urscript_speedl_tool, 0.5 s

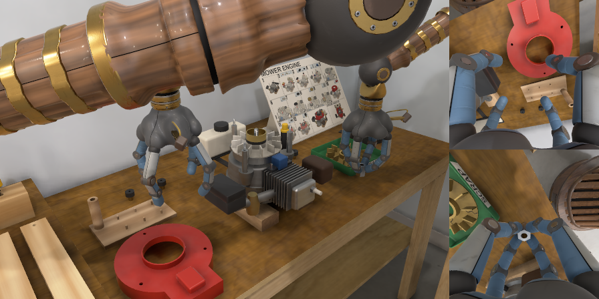R 379 553 965, 0 100 0, -65 0 -76, 18, tips 0 -18 178, 19 -1 177, -1 19 178, -19 1 178. L -126 434 711, 1 100 0, -42 0 -91, 114, tips 0 67 179, 67 0 179, 0 -67 179, -66 0 179. Base. Camera 1373, -2 45 89, 100 4 0

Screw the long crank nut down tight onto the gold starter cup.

speedl(in_tool([0.000, 0.001, 0.000, 0.00, 0.00, 0.00]), a=5) # right
rq_move(251) # right
set_thumb([0.000, 0.000, 0.000]) # right
set_index([0.000, 0.000, 0.000]) # right
set_middle([0.000, 0.000, 0.000]) # right
set_ring([0.000, 0.000, 0.000]) # right
speedl(in_tool([-0.030, 0.104, 0.148, 0.00, 0.00, -0.12]), a=5) # left
rq_move(106) # left
set_thumb([0.000, 0.000, 0.000]) # left
set_index([0.000, 0.000, 0.000]) # left
set_middle([0.000, 0.000, 0.000]) # left
set_ring([0.000, 0.000, 0.000]) # left
set_base([0.000, 0.000, 0.000])
